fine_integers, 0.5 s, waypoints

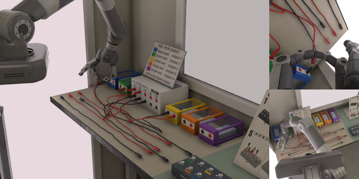R 386 499 879, -36 7 -93, -86 35 36, 0, tips 0 -13 158, 30 95 176, 0 8 160, -30 99 175. Base. Camera 293 -1493 1590, 13 92 -36, 99 -14 -1
38561,49930,87930,16066,-23549,-3888,0,0,-1330,15759,3034,9525,17581,0,782,16008,-3034,9926,17474,0,0,0

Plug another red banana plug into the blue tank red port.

40666,52357,85995,7980,-26179,-8097,0,0,-764,15447,3034,9490,17597,0,-214,15409,-3034,9726,17574,14,0,-5
